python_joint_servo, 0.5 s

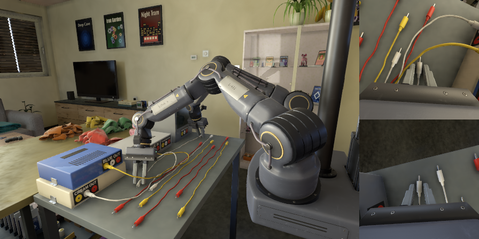R joints -17 68 -59 77 12 45 80, 543 -407 776, -7 -40 -91, -99 16 0, 21. L joints -40 81 -63 74 24 62 105, 538 193 775, -15 39 -91, 93 36 0, 21. Torso joints 466. Base. Camera 66 745 1180, 46 -85 -24, -88 -47 -2
right.servo_j([-0.293, 1.189, -1.022, 1.339, 0.216, 0.787, 1.396])
right.gripper.move(0.021)
left.servo_j([-0.696, 1.411, -1.100, 1.299, 0.427, 1.088, 1.838])
left.gripper.move(0.021)
torso.move(0.466)
base.move(0.000, 0.000, 0.000)

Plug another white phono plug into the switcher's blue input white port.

right.servo_j([-0.294, 1.189, -1.022, 1.339, 0.216, 0.788, 1.396])
right.gripper.move(0.003)
left.servo_j([-0.692, 1.405, -1.098, 1.299, 0.429, 1.087, 1.833])
left.gripper.move(0.000)
